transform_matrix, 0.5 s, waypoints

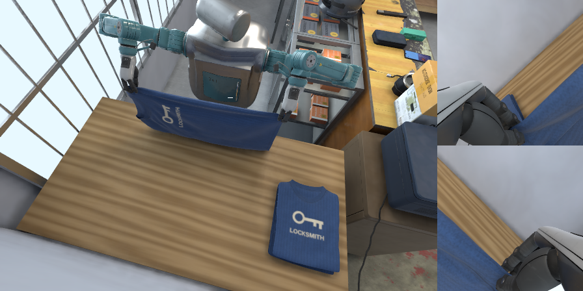R 424 -311 324, 5 0 -100, 100 3 5, 1, tips 14 35 125, 22 51 126, 3 51 128. L 404 299 324, 5 0 -100, -100 -3 -5, 0, tips 15 -35 125, 22 -50 126, 6 -50 125. Base. Camera 991 159 1045, -48 -8 -87, -24 97 4
right matrix: -0.030 0.998 0.049 0.424 1.000 0.030 0.002 -0.311 0.001 0.049 -0.999 0.324; gripper: 0.001; thumb: 0.014 0.035 0.125; index: 0.022 0.051 0.126; middle: 0.003 0.051 0.128
left matrix: 0.029 -0.998 0.048 0.404 -1.000 -0.029 0.002 0.299 0.000 -0.048 -0.999 0.324; gripper: 0.000; thumb: 0.015 -0.035 0.125; index: 0.022 -0.050 0.126; middle: 0.006 -0.050 0.125
base: 0.000 0.000 0.000

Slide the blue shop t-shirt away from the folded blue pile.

right matrix: -0.004 0.997 0.079 0.391 1.000 0.004 -0.004 -0.307 -0.004 0.079 -0.997 0.396; gripper: 0.000; thumb: 0.020 0.077 0.103; index: 0.018 0.024 0.111; middle: 0.006 0.034 0.117
left matrix: 0.008 -0.997 0.079 0.386 -1.000 -0.008 0.000 0.304 0.001 -0.079 -0.997 0.395; thumb: 0.020 -0.076 0.103; index: 0.017 -0.022 0.109; middle: 0.005 -0.037 0.118
